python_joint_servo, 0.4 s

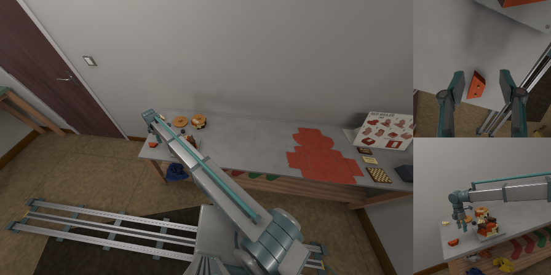R joints -49 84 170 170 0 -84 -65, 574 598 95, 0 0 -100, -92 -40 0, 51. Torso joints 552. Base. Camera 28 180 899, 60 8 -80, 14 -99 0
arm.servo_j([-0.852, 1.464, 0.170, 0.170, -0.005, -1.462, -1.130])
arm.gripper.move(0.051)
torso.move(0.552)
base.move(0.000, 0.000, 0.000)

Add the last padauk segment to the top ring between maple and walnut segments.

arm.servo_j([-0.921, 1.428, 0.196, 0.196, -0.001, -1.425, -0.730])
